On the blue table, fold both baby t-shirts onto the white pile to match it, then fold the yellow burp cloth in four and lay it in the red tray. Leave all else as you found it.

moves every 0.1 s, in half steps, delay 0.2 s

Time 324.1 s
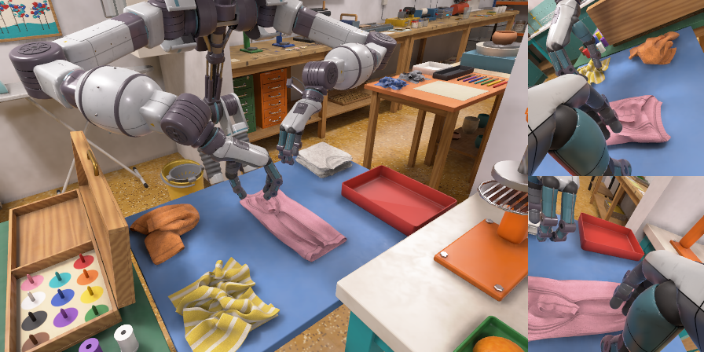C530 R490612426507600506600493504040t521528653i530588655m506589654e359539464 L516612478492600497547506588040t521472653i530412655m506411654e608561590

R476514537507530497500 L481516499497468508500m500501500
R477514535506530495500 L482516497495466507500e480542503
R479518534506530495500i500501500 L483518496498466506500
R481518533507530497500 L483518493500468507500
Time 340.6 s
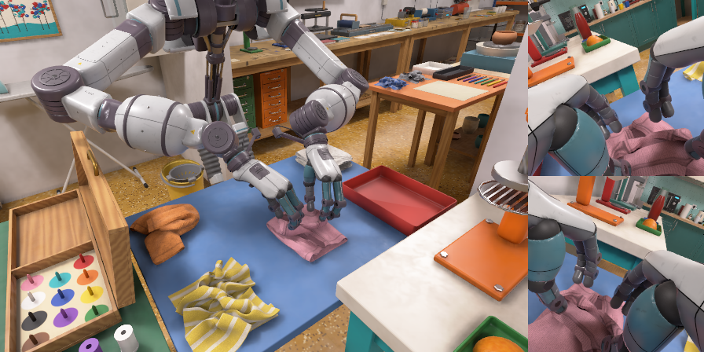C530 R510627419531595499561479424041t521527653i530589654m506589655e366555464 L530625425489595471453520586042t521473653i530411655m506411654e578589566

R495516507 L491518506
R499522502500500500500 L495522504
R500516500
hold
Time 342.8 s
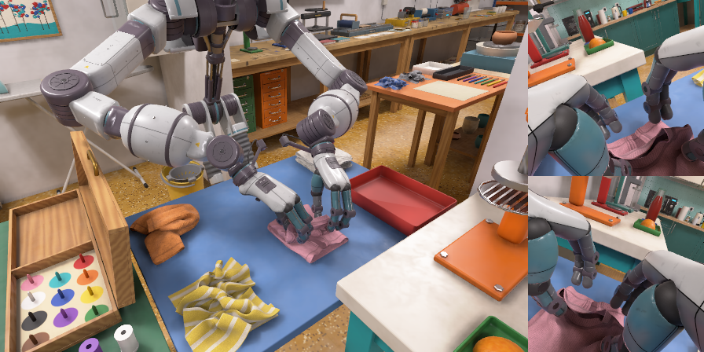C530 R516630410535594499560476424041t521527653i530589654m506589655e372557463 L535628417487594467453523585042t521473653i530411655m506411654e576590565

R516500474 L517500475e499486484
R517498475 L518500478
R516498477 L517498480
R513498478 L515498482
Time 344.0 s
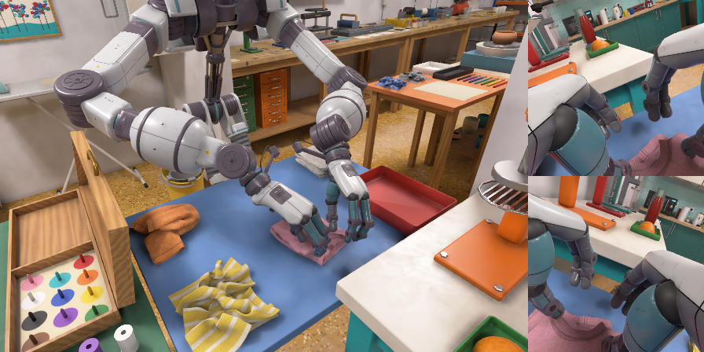C530 R524630399535594498560476424041t521527653i530589654m506589655e383557459 L543627407488594467453524585042t521473653i530411655m506411654e574585558

R500492497 L503492500
R500476497e496480495 L504476501
R498466496 L504466501
R495466497 L504466501500502500500t500499500
R493476495499492504500 L506474502501508498500
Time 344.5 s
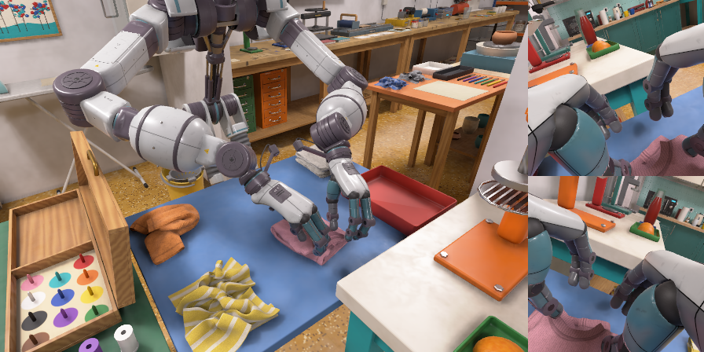C530 R524628398536593498560476424041t521527653i530589654m506589655e383555459 L543625407488594467453524585042t521473653i530411655m506411654e575585558

R493482495498482506500t501501500m500499500 L508480503502514497500i500501500m500501500e523470502
R493486495497476508500t501500500i500499500 L508488506505520496500
R492488497497472508500t500501500i500500501 L508488506503524495500t500499500
R491488499497470508500t500501500i500500501 L506490509503526495500i500501500m500501500
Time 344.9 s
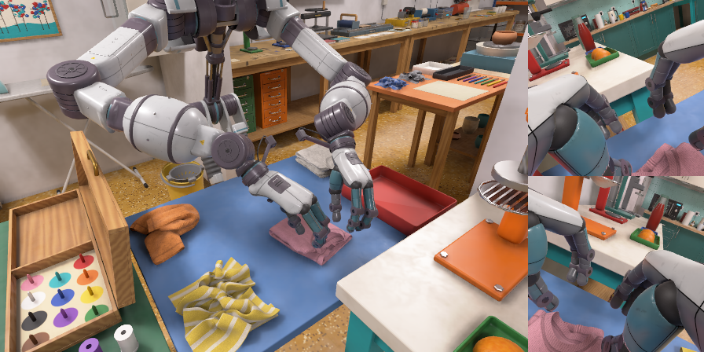C530 R523622398533594499565476428041t521527653i530589654m506589655e382549457 L544620407487594468457524587041t521473653i530411655m506411654e578580558

R488486496496470509500t500506499i500497499m500498499e507458490 L506488512503526495500t500499500i500501500
R485486497496470509500t500501500i500498499m500499500e505470493 L508486513505528493500t500499500m500501500
R486486500496468509500t500503500i500495499m500498500 L506490516506528495500i500501500
R484488501496468509500t500498501i500501501m500501501 L503490517505528496500t500497500i500502500
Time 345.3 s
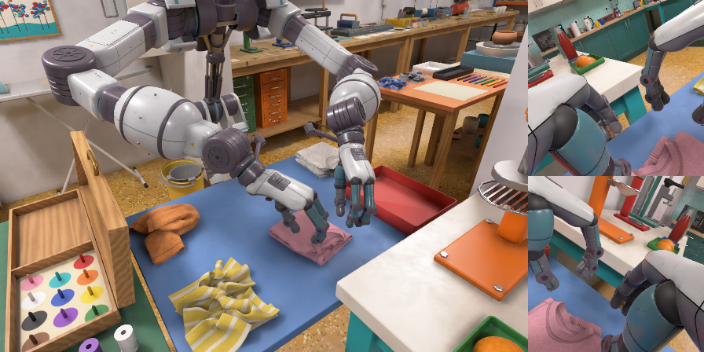C530 R520619397527596502580479444039t521529653i530588655m506588654e383540455 L546617409486595473475523594039t522472653i530412655m506412654e583574559

R482488502496466509500t500501500i500501500m500499500 L503492520505528496500t500499500i500501500
R479492502495466511500t500507499i500497499m500497499 L502490521505528493500t500498500i500502500m500501500
R479492505495466511500t500501500i500499500m500499500 L500492524505530493500i500501500
R477492505496468509500t500501500e506500499 L499494526506528495500t500498500e518472505
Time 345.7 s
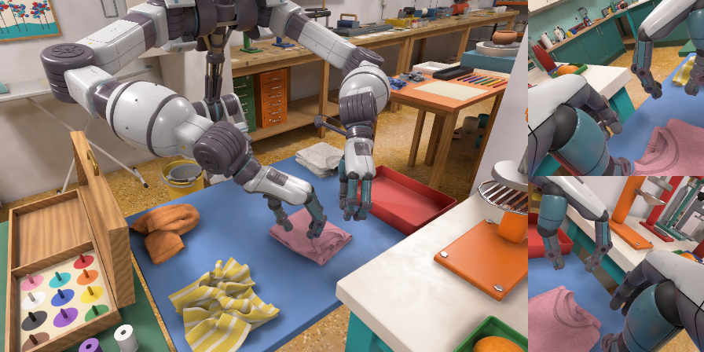C530 R516617397520598504592483465036t521530653i530587655m506587655e384540455 L547615413486597479496520598036t522470653i530414655m506413654e588568560

R477494505496470509500t500498501i500502501 L500494527505528496500t500499500i500501500
R474496506496470509500t500499500 L498496528505526496500m500501500
R475498507496472509500i500499500m500499500 L496498529505526496500
R475498507496474509500i500498500m500498500 L496498529506524495500m500502500
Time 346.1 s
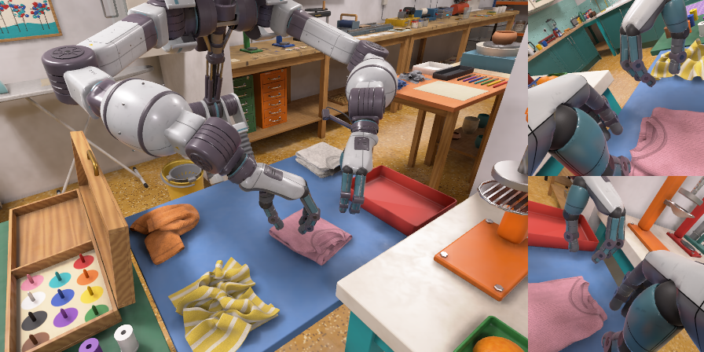C530 R511615398512599504599489488033t521533653i530586655m506586655e384541455 L547614419487598485517517597034t522469653i530415655m506414654e592562561

R474498509496476509500i500499500m500499500 L496498529505522496500t499499500i500501500m500501500
R476498510497478508500t500501500i500499500 L495498528505520496500i501500500m500501500
R477500508498480506500t500505499i500497499m500498499 L496500527505518496500i500501500m500501500
R480500508498482506500t500501500i500499500m500499500 L497498522502516497500
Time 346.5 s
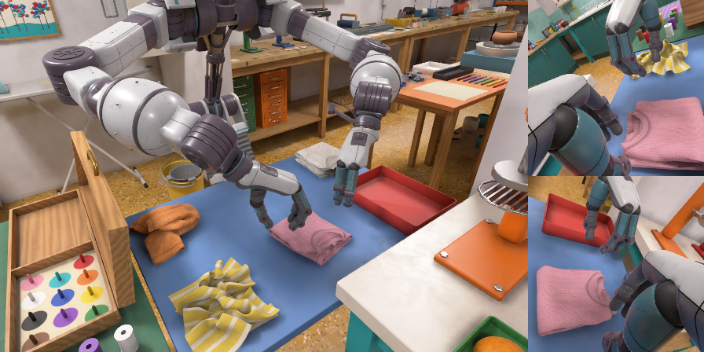C530 R505615400505600502600495508032t521532653i530585655m506585655e385541455 L546614425489599490534513593032t522469654i530416655m506415654e594561563

R484500506498484506500t500499500e501490498 L499500519502512497500
R489500505498490503500t500498501 L498500513503508500500
hold
hold
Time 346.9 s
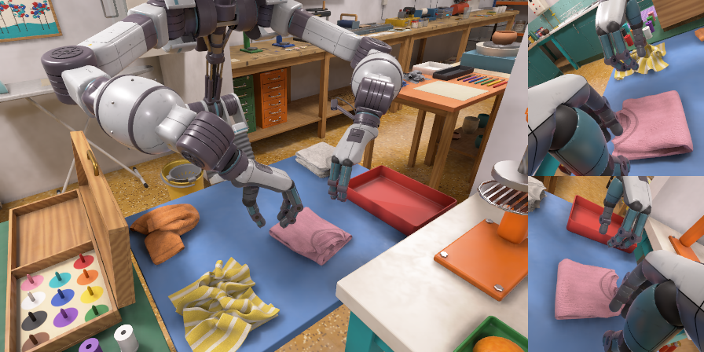C530 R501615401501600500598499522029t521534653i530583655m506584654e384540455 L545614431491599493545510589031t521468653i530417655m506416654e595561565

R500500500502500501500
hold
hold
R503500502501496498500 L497500500497502500500
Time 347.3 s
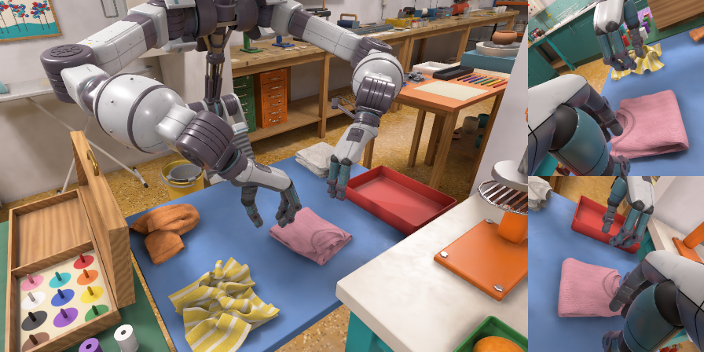C530 R500615401500600500597500523030t521533653i530584655m506584655e384540455 L545613431491599494547509588031t521468653i530417655m506416654e595561565

R505500506502490494500 L492500501496506502500i500499500e500500503
R507504510504486491500 L487504501494510501500
R509506511505482489500 L486506500493514503500
R508512516507478490500 L483512500492516504500t500501500i500499500m500499500
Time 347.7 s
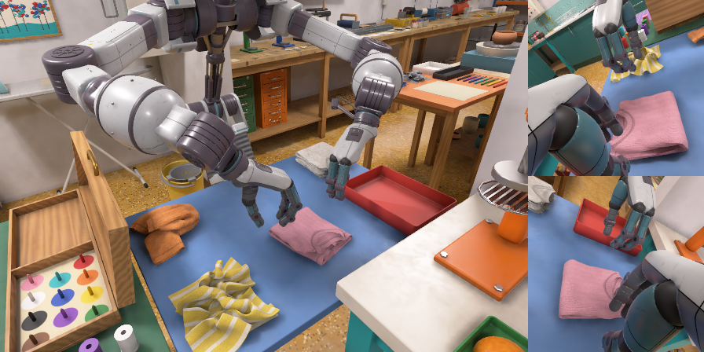C530 R501615402502600501596498527030t521533653i530584655m506584655e385541455 L544613431490599493548511587031t521468654i530417655m506416654e595561565

R511514515506476487500 L483514500491516506500
R513518516508474486500 L482516502489518505500i500499500
R511524515509472484500 L482522502489518505500
R512526514509472484500 L482526502489520505500t500501500i500499500m500499500
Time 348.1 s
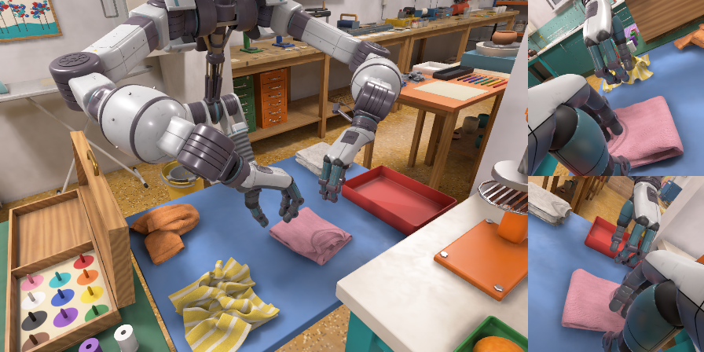C530 R503617406510599506591489541030t521533653i530584655m506584655e388546455 L540615431487598488557517580032t521468654i530416655m506416654e594565566

R511530512508472486500 L483528503489520505500t501500500i500501500m500500501
R509532511508476489500e547524499 L484530501491516506500t500501500i500499500m500499500
R510532510507482490500 L487530501492512504500m500499500
R509532509503488495500 L486532502496508502500
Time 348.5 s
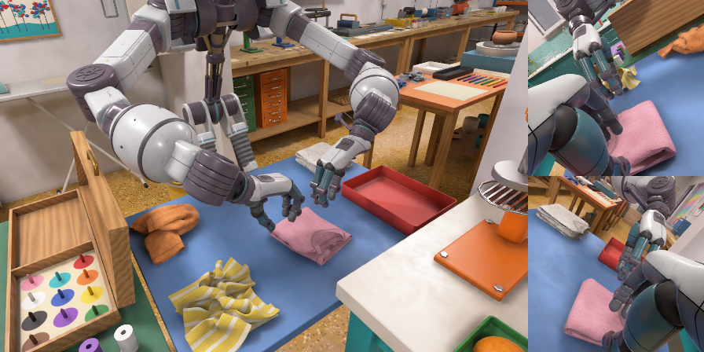C530 R506622409519597515578476558030t521533653i530584655m506584655e396554455 L536620431482597483568525569034t521469654i530415655m506415655e591572566

R507536510 L489534502
R505534506 L490532500e491510499
R504532505 L492530501e493508500
R502520504 L496518502e494506501
